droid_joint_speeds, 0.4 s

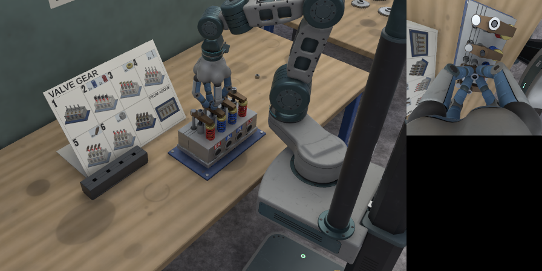R joints 28 -49 -18 132 0 66 -123, 422 6 193, 0 0 -100, -81 58 0, 14, tips 0 -15 159, 18 0 159, 0 18 158, -17 0 159. Torso joints 587. Base. Camera -172 883 996, 43 -61 -67, -82 -58 -1

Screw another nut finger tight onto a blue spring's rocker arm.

[-0.27, 0.43, -0.15, 0.12, -0.01, 0.02, 1.99, 1.00, 0.000, 0.021, -0.011, -0.032, 0.000, -0.017, 0.000, -0.031, -0.018, 0.031, 0.000, -0.015, 0.000, 0.000, 0.000, 0.000]
